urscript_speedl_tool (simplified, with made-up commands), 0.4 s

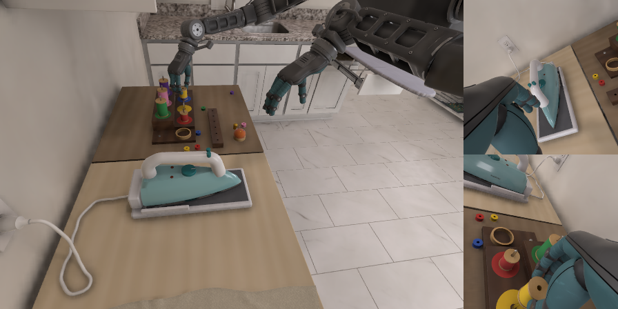R -173 449 864, 1 100 -1, -51 0 -86, 24, tips 15 26 124, 24 66 125, 6 64 125, -10 43 56. L 165 313 554, 0 100 0, 91 0 41, 96, tips 15 12 123, 21 -106 124, 4 -106 125, -13 -107 122. Base. Camera 567, 4 68 73, 100 -6 0

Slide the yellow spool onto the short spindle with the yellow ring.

right: speedl(in_tool([-0.004, 0.000, 0.015, 0.01, 0.02, 0.00]), a=5)
right: rq_move(230)
right: set_thumb([0.000, 0.000, 0.000])
right: set_index([0.000, 0.000, 0.000])
right: set_middle([-0.001, 0.003, 0.002])
right: set_ring([0.000, 0.002, 0.000])
left: speedl(in_tool([0.000, 0.000, 0.000, 0.00, 0.00, 0.00]), a=5)
left: rq_move(0)
left: set_thumb([0.000, 0.000, 0.000])
left: set_index([0.000, 0.000, 0.000])
left: set_middle([0.000, 0.000, 0.000])
left: set_ring([0.000, 0.000, 0.000])
set_base([0.000, 0.000, 0.000])
